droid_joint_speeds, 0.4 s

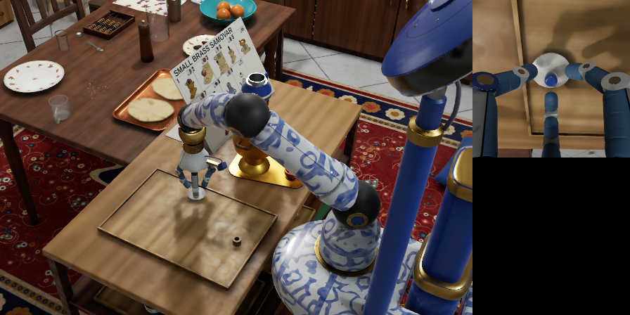R joints -23 45 -42 99 37 52 -97, 539 -57 45, -1 0 -100, 47 88 0, 38, tips 0 -27 146, 24 13 146, -23 13 147. Torso joints 490. Base. Camera -138 959 1209, 36 -67 -65, -88 -48 0

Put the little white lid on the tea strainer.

[0.01, 0.02, 0.02, -0.01, 0.01, -0.02, -0.01, 0.85, 0.000, 0.031, -0.006, -0.031, -0.018, -0.010, 0.033, -0.018, -0.010, 0.000, 0.000, 0.000, 0.000]
